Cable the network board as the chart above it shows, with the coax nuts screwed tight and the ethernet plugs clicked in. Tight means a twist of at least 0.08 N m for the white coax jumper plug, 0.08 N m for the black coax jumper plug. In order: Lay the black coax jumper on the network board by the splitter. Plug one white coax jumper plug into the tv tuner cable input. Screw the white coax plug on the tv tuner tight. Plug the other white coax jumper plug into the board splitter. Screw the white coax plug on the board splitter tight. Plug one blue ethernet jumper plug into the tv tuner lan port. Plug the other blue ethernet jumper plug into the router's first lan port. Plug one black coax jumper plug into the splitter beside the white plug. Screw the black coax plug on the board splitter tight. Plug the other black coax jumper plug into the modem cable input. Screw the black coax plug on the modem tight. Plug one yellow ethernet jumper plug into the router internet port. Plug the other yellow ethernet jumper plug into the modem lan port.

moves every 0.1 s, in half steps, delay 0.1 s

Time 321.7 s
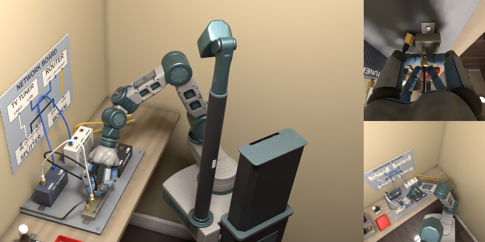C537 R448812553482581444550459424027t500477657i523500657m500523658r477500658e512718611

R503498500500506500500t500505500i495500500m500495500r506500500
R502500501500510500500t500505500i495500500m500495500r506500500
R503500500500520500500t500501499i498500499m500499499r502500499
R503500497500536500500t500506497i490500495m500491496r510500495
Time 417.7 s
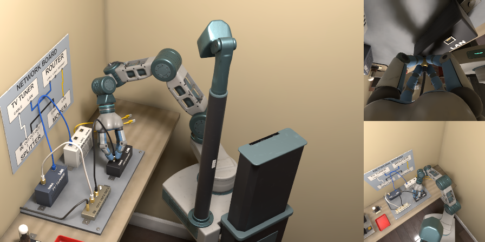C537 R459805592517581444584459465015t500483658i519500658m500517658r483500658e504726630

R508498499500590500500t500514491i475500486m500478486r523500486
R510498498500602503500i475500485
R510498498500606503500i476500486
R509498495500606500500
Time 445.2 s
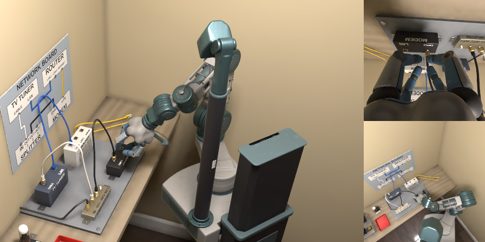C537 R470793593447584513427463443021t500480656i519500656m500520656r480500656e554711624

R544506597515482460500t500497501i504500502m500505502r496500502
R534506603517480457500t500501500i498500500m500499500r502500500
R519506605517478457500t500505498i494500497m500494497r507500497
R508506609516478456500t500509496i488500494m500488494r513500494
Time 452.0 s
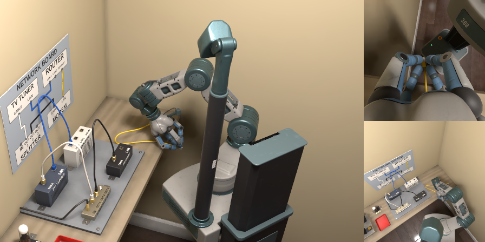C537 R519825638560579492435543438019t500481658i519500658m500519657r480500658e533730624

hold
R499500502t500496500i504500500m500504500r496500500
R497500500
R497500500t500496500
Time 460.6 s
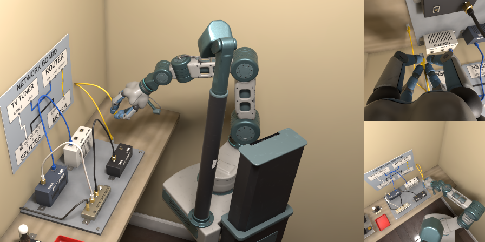C537 R459778626435576508429443460014t500480658i520500658m500513660r483500658e568712615

R395530483502502517500
R407538487
R424542491503500505500
R451540496
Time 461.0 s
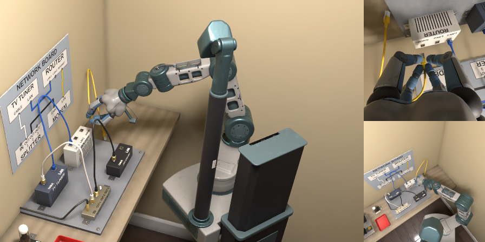C537 R434784622426567509436434461014t500480658i520500658m500513660r484500658e550715616

R475536502
R492524504
R497514503
hold
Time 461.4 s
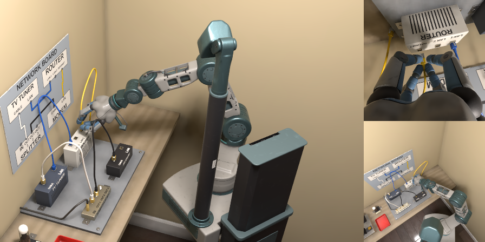C537 R427791621425566509437434460014t500480658i520500658m500513660r484500658e541718616

hold
hold
hold
hold
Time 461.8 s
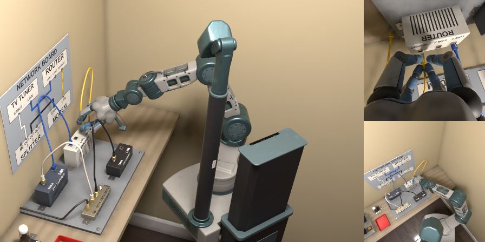C537 R427791622425566509437434460014t500480658i520500658m500513660r484500658e541718616

R500506500506498499500
R499510502508496499500
R498508499507498498500
hold
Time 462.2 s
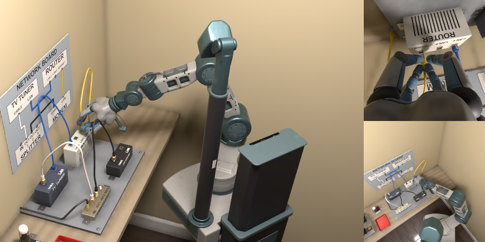C537 R427793622425566510437435457014t500480658i520500658m500513660r484500658e540719616

hold
hold
R500500500
R500502500
R500504500
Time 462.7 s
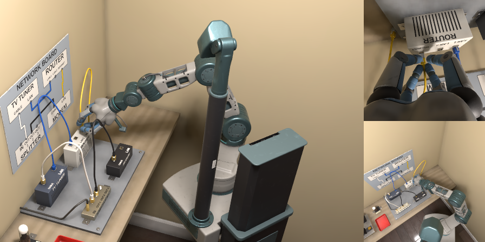C537 R427793622426566511437436456014t500480658i520500658m500513660r484500658e540719616

R500506500
R500506500
R502506501
R502508501
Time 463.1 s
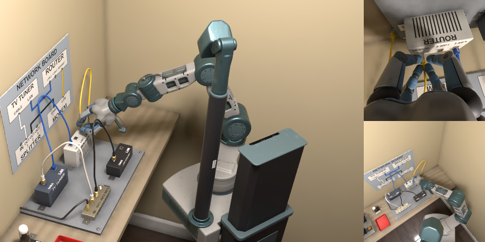C537 R426794622426566511437436456014t500480658i520500658m500513660r484500658e539719616

hold
hold
hold
hold
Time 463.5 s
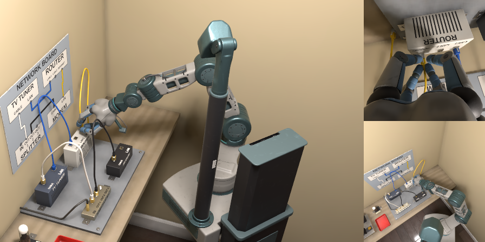C537 R426794622425565511437436456014t500480658i520500658m500513661r484500658e539719616

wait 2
R500506500
R500504500
R502502501
R502500501
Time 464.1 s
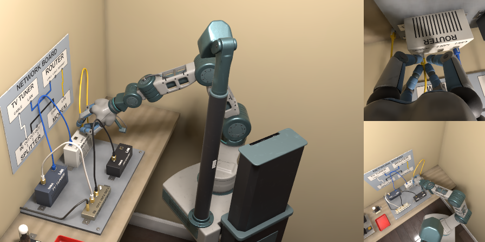C537 R426794622425566511437436456014t500480658i520500658m500513661r484500658e539719616

R499500502
R499500502
R499500502
R500502503
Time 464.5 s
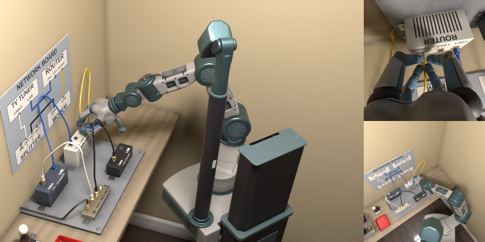C537 R426794622426566511437436456014t500480658i520500658m500513661r484500658e539719616

R499504502
R500506500
hold
R500506500
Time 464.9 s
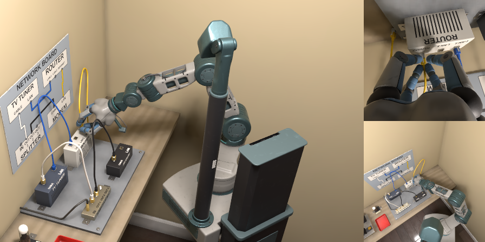C537 R426794622425566511437436456014t500480658i520500658m500513661r484500658e539719616

hold
hold
R502502501
R502500501
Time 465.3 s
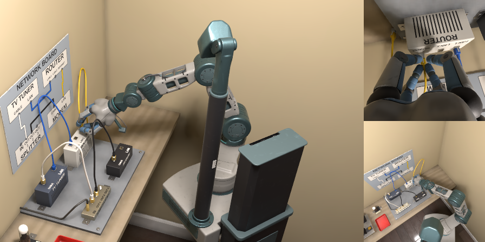C537 R426794622425566511437436456014t500480658i520500658m500513661r484500658e539719616

R500498500500498500500
R499496502500496500500
R497494503500494500500
R497496503500492500500
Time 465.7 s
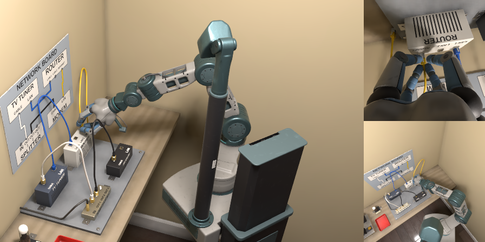C537 R426794622425566510437436455014t500480658i520500658m500513661r484500658e539719616

hold
hold
hold
R500500500
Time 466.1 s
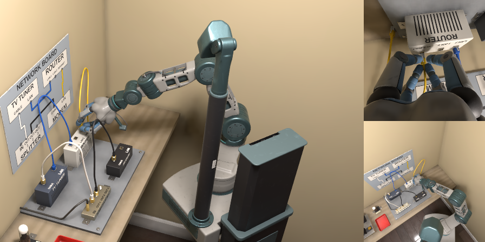C537 R426793622425566508439436453014t500480658i520500658m500513661r484500658e540719617

R500502500
hold
R501504498
hold
R500504500
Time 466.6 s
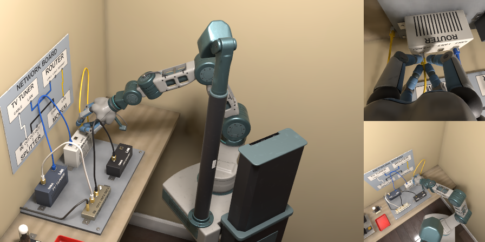C537 R426794622425566508439436453014t500480658i520500658m500513661r484500658e539719617

R500504500
R500506500
hold
hold
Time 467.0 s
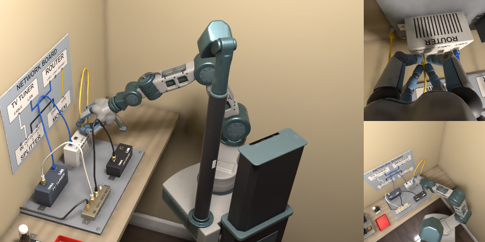C537 R426795622425566508439436453014t500480658i520500658m500513661r484500658e539719617

hold
hold
hold
R500502500
R499506502
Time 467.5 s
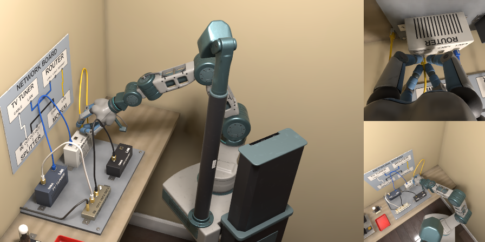C537 R426795622425566508439436453014t500480658i520500658m500513661r484500658e539719617

R499510502
R497512500
R496516499m500497497
R493520499m500499498
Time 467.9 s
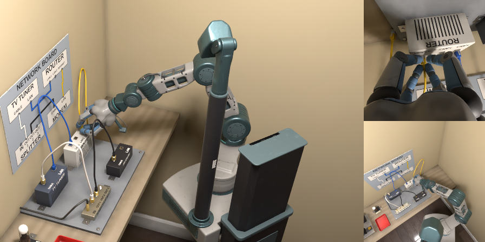C537 R426796623425566508439436453014t500481657i520500658m500513661r484500658e538720617

R491518498t500496502
Rt500491504m500494496
R495506496t500487506m500490495
R498496496t500483507m500486493
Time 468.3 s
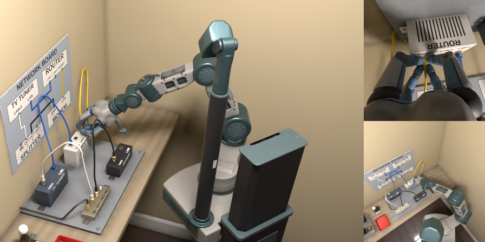C537 R426797623425566508439436453013t500484655i520500658m500516660r486500657e538720617

R500494497
R498494499
R498494499t500497501m500492496
Rt500495501m500488494
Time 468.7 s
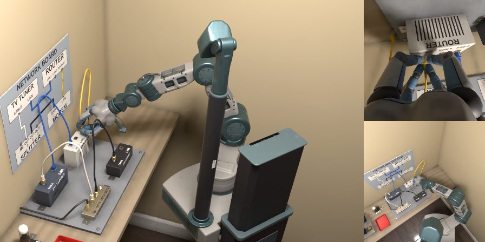C537 R426796623426567508438437453013t500482657i520500658m500514660r486500657e538719617

Rt500494502m500485492
Rt500492503
R501494498t500491504m500485492
R501496498t500495501i502500500m500510497r490500501
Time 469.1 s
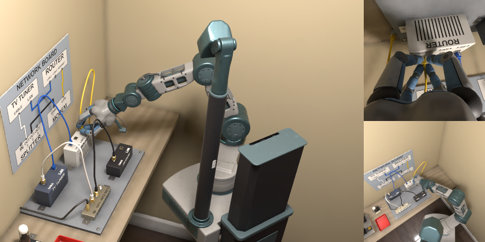C537 R426796623426567508438437453013t500481656i520500658m500514659r486500657e538719617

R501500498m500512497r488500501
Rt500495501i502500500m500513497r488500501
R502508501t500499500m500506500r496500500
R502504501m500500501r501500500
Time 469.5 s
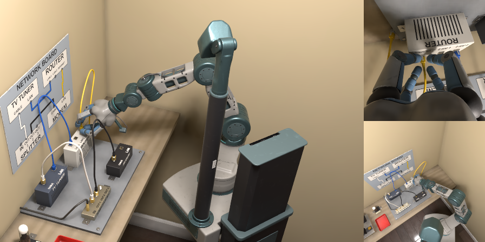C537 R426796622425566508439436453025t500477657i521500658m500521657r478500657e538719617

R504500501t500500501m500497501r503500500
R508492499t500500501
R514486499
R520476498
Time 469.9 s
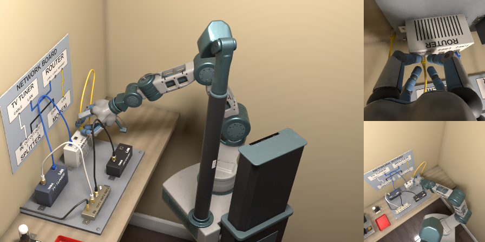C537 R427795622425566508439436453027t500477658i522500658m500523657r477500658e539719617

R527470499
R528466497
R527470496
R518480497
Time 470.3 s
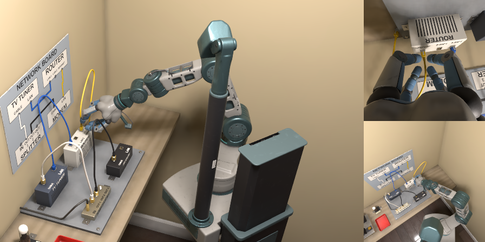C537 R432789622425566508439436453026t500477658i522500658m500522657r477500658e546716617

R508490499
hold
hold
R511514512494498498500t500502500i499500500r501500500
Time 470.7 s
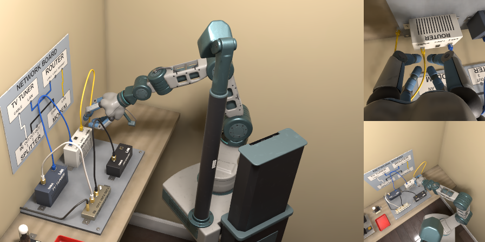C537 R434787621425566508439436453026t500477658i522500658m500522657r477500658e549715617

R522532526488496495500m500499500r502500500
R533548545484496494500
R539560556480496493500r501500500e503516528
R537566559476496491500m500499500
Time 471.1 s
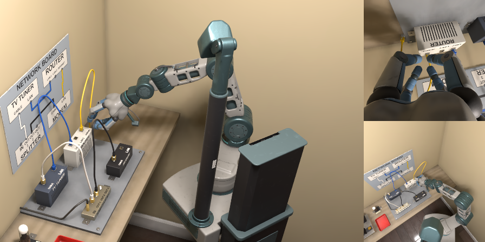C537 R438793627427568502438435456024t500479658i521500658m500522657r479500658e550716619

R528570557476496491500
R504566548484498494500
R485556537490498497500
R476538519
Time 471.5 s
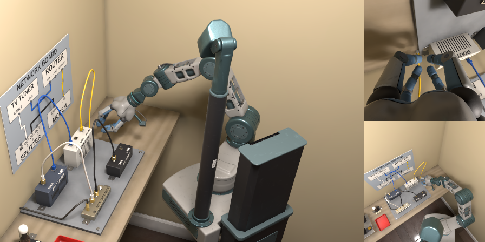C537 R444807638431572490435432465023t500479658i521500658m500521657r479500658e546721628

R477524509
R485512503
hold
hold
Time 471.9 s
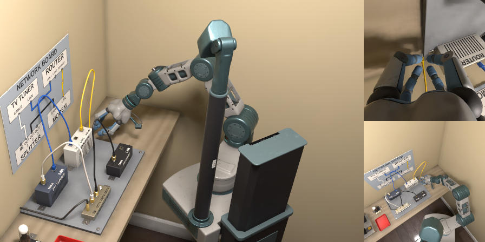C537 R439813641432572487435432466023t500479658i521500658m500521657r479500658e539725632

hold
hold
R482516500496502499500t500499499i501500500m500501500r499500500
R467530502493504496500
R467530502t500499500
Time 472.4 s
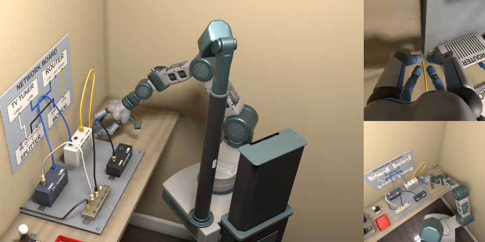C537 R438814641432572487435432467023t500479658i521500658m500521657r479500658e537726633

R477518502
R485508503
R486502504
hold
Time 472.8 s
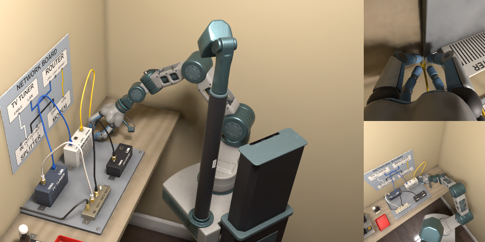C537 R432819641432572486433432469025t500478658i522500658m500522657r478500658e531729635

hold
R500500500
hold
Rt500502500i498500500m500493500r507500500
Rm500489497r512500496
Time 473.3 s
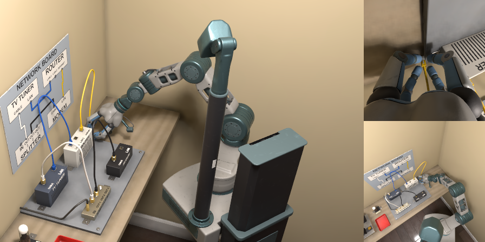C537 R431819642433573486433432469025t500478658i522500658m500522657r478500658e531730635

Rm500488496r512500496
Rm500485493r515500493
Rm500485492r515500492
hold
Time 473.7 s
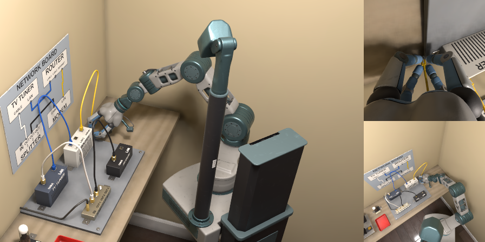C537 R431819642432572487433432469017t500480658i520500658m500516657r483500657e531730635

Rr514500493
Rm500488494
hold
hold
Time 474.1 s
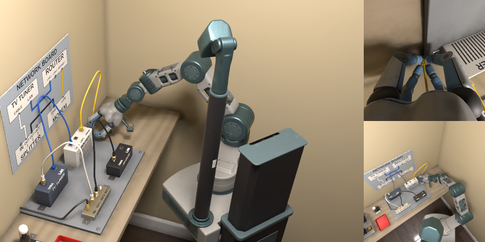C537 R432819642432572487433432469016t500480658i520500658m500515656r483500657e531730635

R501498496
R501492496
R504486495
R505478497
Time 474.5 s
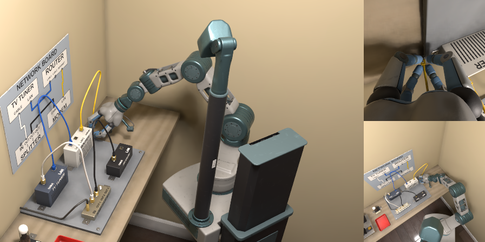C537 R432818642433573487433432469015t500480658i520500658m500515656r483500657e531729635

R508470496
R509466495
R508478499
R503490503
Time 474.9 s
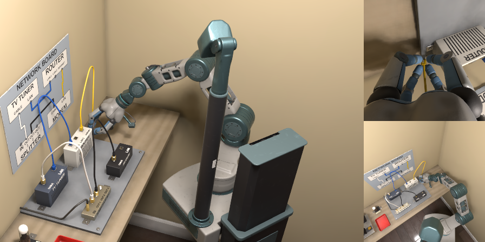C537 R433812640432572486433432469015t500480658i520500658m500514656r484500657e534726633

hold
hold
R500500500
hold
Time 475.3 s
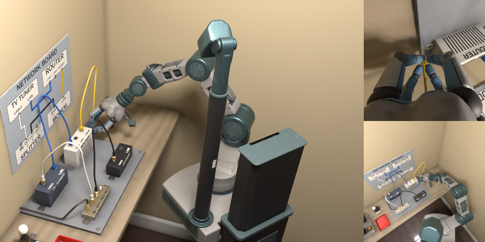C537 R434811641433573486433432469015t500480658i520500658m500514656r484500657e535726633

hold
hold
hold
R512484495507504498500
